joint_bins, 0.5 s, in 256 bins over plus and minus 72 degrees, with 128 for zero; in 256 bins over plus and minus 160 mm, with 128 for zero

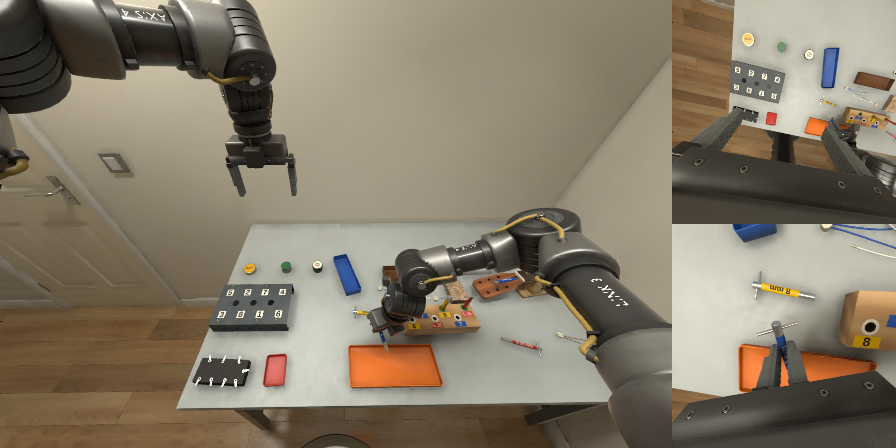R joints 80 24 -116 111 -56 -27 154, 441 -142 83, 15 12 -98, 31 -95 -7, 10. L joints 129 8 -124 75 -75 44 151, 587 148 477, 0 0 -100, 0 -100 0, 110. Torso joints 854. Base. Camera 135 -2 759, 76 -2 -65, -2 -100 0

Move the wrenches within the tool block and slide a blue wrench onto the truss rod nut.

117 174 130 147 177 106 58 0 128 128 128 128 128 128 128 255 127 128 128 128
